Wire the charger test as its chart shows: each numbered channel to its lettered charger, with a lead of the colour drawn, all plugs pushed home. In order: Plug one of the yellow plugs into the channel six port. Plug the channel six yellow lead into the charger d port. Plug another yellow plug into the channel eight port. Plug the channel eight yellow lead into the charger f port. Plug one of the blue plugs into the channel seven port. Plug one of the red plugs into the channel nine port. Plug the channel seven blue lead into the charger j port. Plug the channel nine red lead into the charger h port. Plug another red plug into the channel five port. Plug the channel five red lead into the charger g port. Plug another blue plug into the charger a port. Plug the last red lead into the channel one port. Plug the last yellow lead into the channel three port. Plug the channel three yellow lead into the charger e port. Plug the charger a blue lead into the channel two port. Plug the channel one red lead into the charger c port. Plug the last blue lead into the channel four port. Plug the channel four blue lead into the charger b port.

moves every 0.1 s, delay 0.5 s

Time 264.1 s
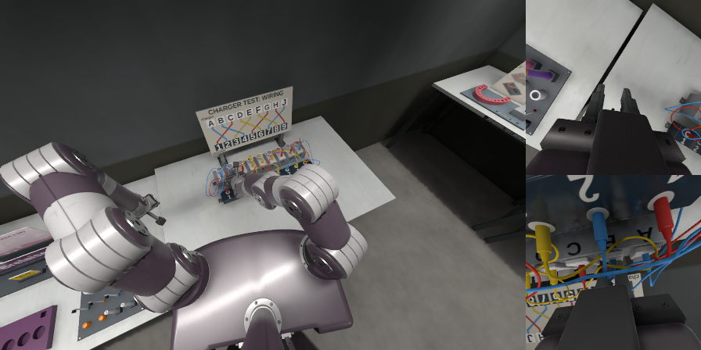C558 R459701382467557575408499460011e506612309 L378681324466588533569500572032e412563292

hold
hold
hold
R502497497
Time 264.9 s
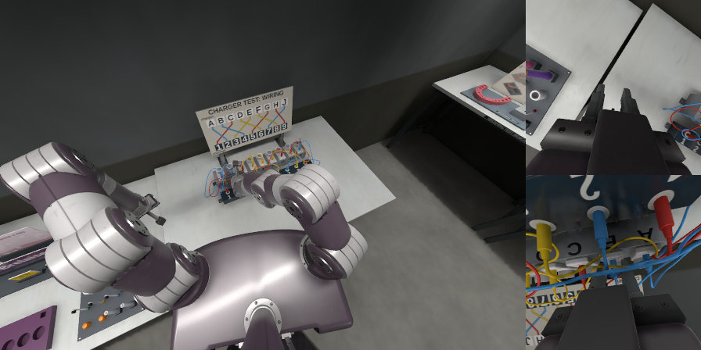C558 R459702382468560573408500460028e505611309 L378681323466588532569500572032e412563291

R559489480485526509500
R559494484484529509500
R556498486483530509500
R553499486484530510500
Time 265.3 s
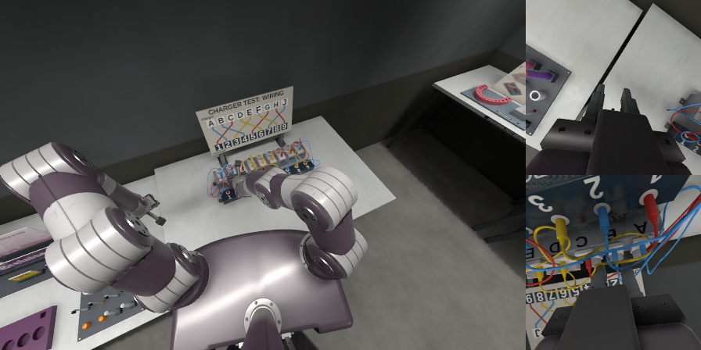C558 R467693374471564571406494468028e511599304 L378681323466588532569500572032e412563291

R549498487486531510500
R547498486486532510500
R543497488487533510500
R541498488488533510500
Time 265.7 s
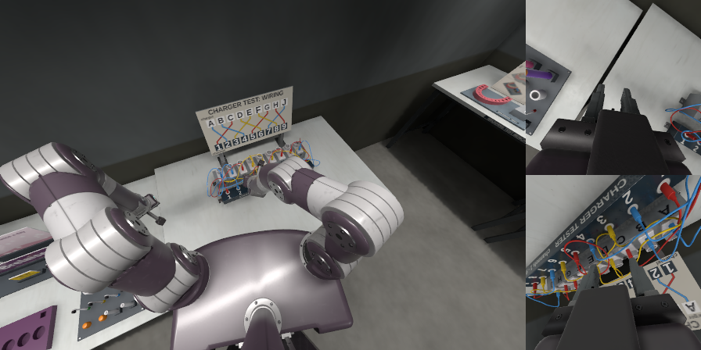C558 R492690366488577562404476511056e518585303 L378681324466588532569500572032e412563291

R540498488489533511500e511480522 Le501500500
R538498489491534512500
R536499489492534512500
R535498488493534513500
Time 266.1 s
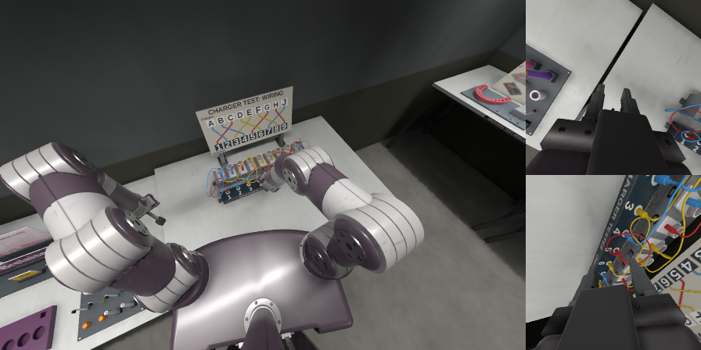C558 R512689361500588548426468559056e525577305 L378681324466588533569500572032e412563292

R534496490495535513500
R534497490496536513500
R533497491498536513500
R533497492500535512500
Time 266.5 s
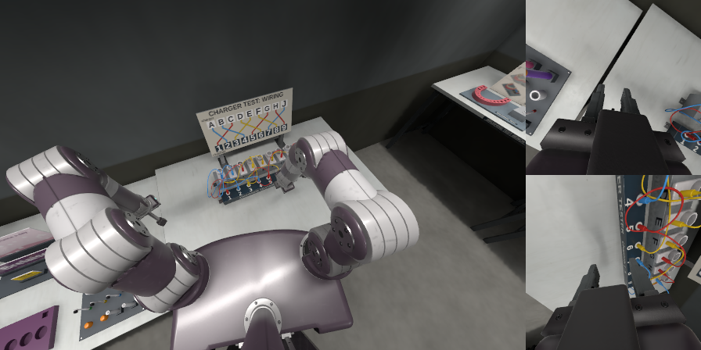C558 R528690356503594533471469591056e532572310 L378683323466588532569500572032e412565291

R533496492501535512500
R534496492503536511500
R535496493504536510500
R535496493505536509500
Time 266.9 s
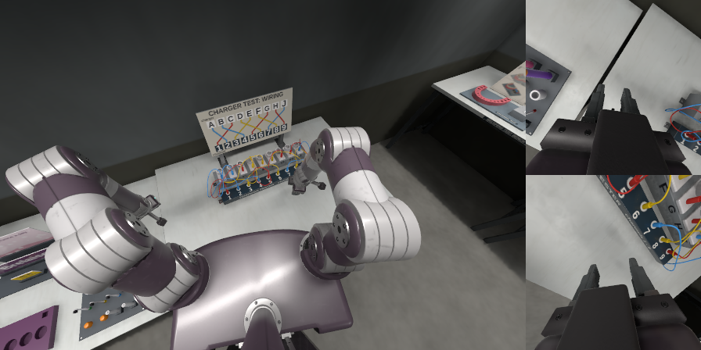C558 R542689352499596527528475593056e543570309 L378683324466588532569500572032e412565291

R537496493505536508500
R539496492506536507500
R541496492506536505500
R543495491506536504500
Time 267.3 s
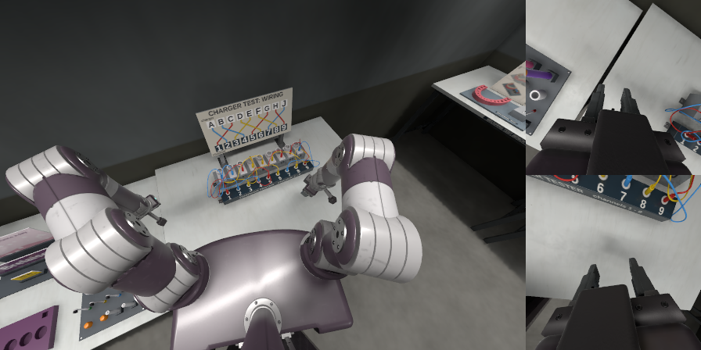C558 R557688349497595532576481563056e551570303 L378683324466588532569500572032e412565291

R546495490506536504500
R549495490506536503500
R553494489506536502500
R555494487505535501500
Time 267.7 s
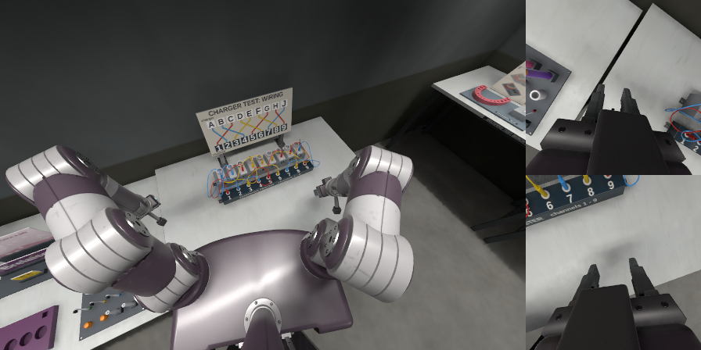C558 R574686346506591540599489511056e556571296 L378683324466588533569500572032e412565291

R552494487504530500500
R544495488503524500500
R527496493501514500500
R510498497500505499500
